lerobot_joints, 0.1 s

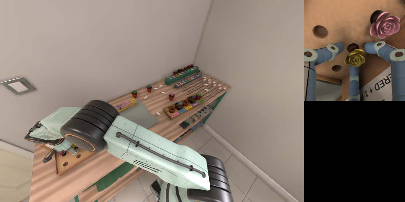R joints -43 51 68 -15 50 43, 491 436 898, 17 1 -99, 97 15 17, 41, tips 0 -28 147, 25 14 146, -25 14 147. Torso joints 283. Base. Head -33 46. Camera 39 166 1534, 58 -38 -72, -55 -84 0
{"j1.pos": -43.0, "j2.pos": 50.7, "j3.pos": 67.6, "j4.pos": -15.0, "j5.pos": 49.6, "j6.pos": 42.7, "grip.pos": 29, "thumb_x.pos": 0.0, "thumb_y.pos": -28.4, "thumb_z.pos": 146.7, "index_x.pos": 24.7, "index_y.pos": 14.1, "index_z.pos": 146.4, "middle_x.pos": -24.9, "middle_y.pos": 13.9, "middle_z.pos": 146.9, "t1.pos": 282.9, "forward.pos": 0.0, "left.pos": 0.0, "turn_left.pos": 0.0, "pan.pos": -33.3, "tilt.pos": 46.2}

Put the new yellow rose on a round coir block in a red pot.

{"j1.pos": -43.0, "j2.pos": 51.0, "j3.pos": 67.7, "j4.pos": -15.1, "j5.pos": 49.1, "j6.pos": 42.8, "grip.pos": 29, "thumb_x.pos": 0.0, "thumb_y.pos": -28.4, "thumb_z.pos": 146.8, "index_x.pos": 24.6, "index_y.pos": 13.9, "index_z.pos": 146.5, "middle_x.pos": -24.9, "middle_y.pos": 13.7, "middle_z.pos": 146.9, "t1.pos": 282.9, "forward.pos": -0.1, "left.pos": 0.0, "turn_left.pos": 0.0, "pan.pos": -33.3, "tilt.pos": 46.2}
